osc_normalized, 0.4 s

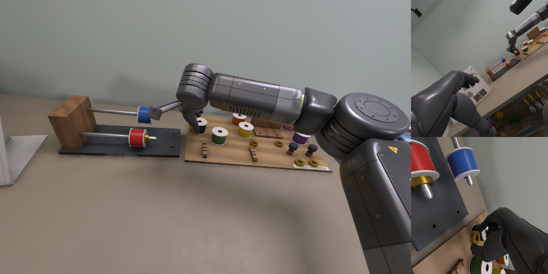R 680 -226 860, 6 -39 -92, 100 7 3, 14, tips 15 26 124, 15 67 125, 6 43 70, -10 40 62, -21 40 56. L 200 331 1066, 45 -21 -87, -78 37 -50, 96, tips 15 12 123, 21 -106 124, 4 -106 125, -13 -107 122, -28 -104 102. Base. Head -24 20. Camera 239 -37 1173, 71 -39 -59, -39 -91 13

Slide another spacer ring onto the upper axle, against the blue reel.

[0.038, 0.067, 0.055, 0.427, -0.042, -0.085, 0.99, 0.000, -0.006, 0.001, 0.000, 0.000, 0.000, 0.000, 0.000, -0.008, 0.000, 0.006, -0.001, -0.001, 0.004, -0.007, 0.000, 0.000, 0.000, 0.000, 0.000, 0.000, -1.00, 0.000, 0.000, 0.000, 0.000, 0.000, 0.000, 0.000, 0.000, 0.000, 0.000, 0.000, 0.000, 0.000, 0.000, 0.000, 0.000, 0.000, 0.000, 0.000, 0.000]
